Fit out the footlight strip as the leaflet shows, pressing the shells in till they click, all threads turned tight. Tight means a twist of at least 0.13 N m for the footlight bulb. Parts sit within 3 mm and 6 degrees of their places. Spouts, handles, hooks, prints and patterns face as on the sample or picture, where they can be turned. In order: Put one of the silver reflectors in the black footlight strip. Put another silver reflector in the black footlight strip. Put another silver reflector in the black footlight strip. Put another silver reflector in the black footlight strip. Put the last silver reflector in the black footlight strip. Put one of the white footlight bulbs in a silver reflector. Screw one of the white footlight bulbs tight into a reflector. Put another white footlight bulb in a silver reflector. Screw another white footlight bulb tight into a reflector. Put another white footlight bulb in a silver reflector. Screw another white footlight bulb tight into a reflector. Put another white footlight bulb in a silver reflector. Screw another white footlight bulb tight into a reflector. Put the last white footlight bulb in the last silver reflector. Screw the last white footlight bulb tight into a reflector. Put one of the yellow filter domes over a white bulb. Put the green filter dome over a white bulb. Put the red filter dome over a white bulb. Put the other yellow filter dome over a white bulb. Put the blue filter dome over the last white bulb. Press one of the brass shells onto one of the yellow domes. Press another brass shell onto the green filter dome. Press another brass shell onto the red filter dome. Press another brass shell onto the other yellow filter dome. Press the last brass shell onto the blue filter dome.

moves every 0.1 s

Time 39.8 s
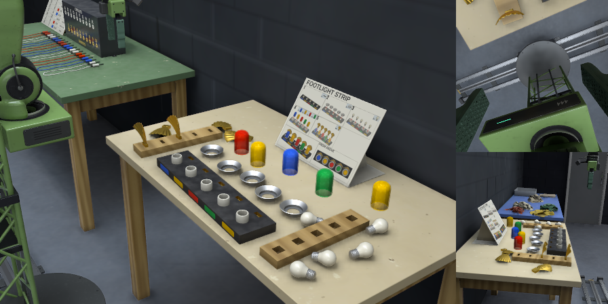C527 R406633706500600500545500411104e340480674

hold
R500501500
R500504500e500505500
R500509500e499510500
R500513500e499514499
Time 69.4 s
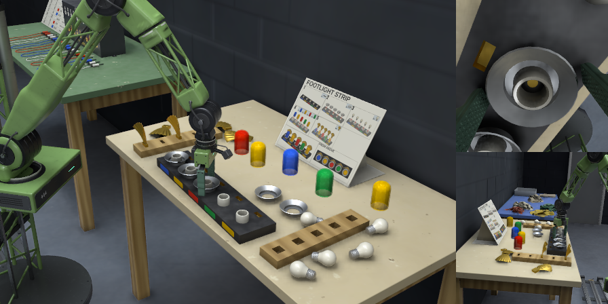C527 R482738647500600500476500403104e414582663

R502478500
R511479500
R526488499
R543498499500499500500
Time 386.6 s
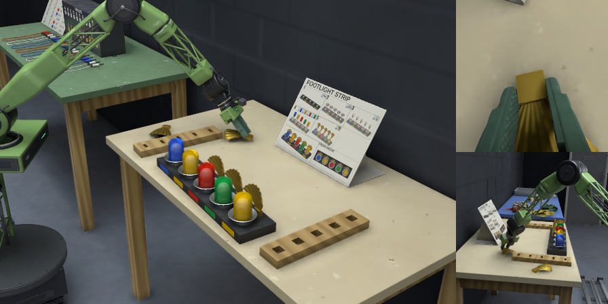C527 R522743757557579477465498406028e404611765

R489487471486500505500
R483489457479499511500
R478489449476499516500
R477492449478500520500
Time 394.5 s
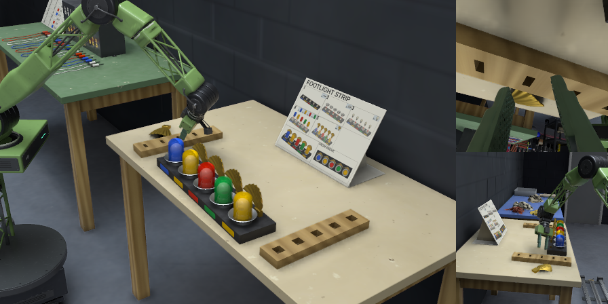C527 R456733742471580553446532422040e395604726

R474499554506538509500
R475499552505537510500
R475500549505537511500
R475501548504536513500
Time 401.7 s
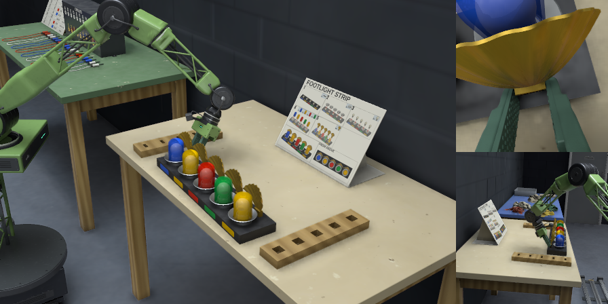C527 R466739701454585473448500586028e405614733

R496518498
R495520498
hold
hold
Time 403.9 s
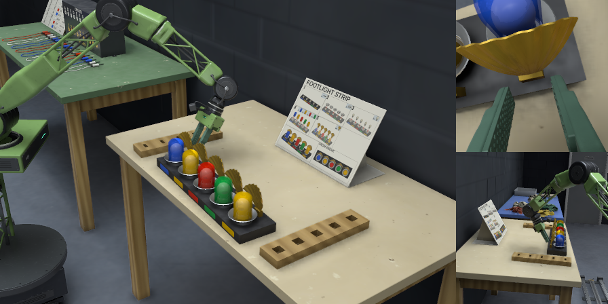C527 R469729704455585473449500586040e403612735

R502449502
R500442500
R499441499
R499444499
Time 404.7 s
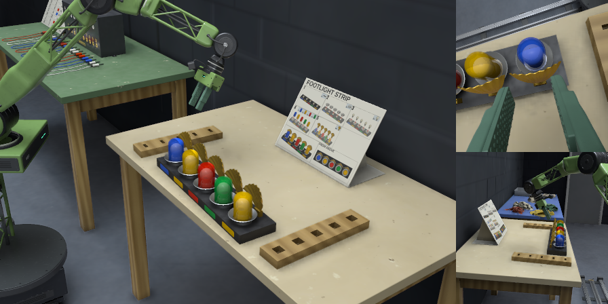C527 R469692704455585473448500586040e391598737

hold
hold
hold
hold
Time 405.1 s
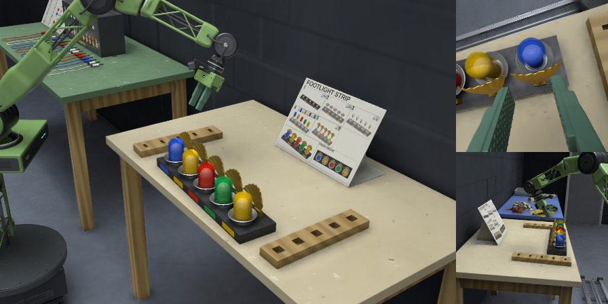C527 R469692703455585473449500586040e391598737

hold
hold
hold
hold
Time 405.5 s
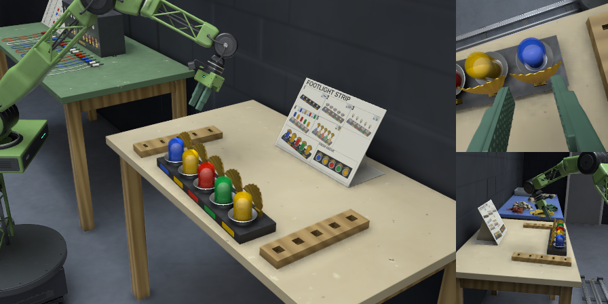C527 R469692704455585473449500586040e391598737

done
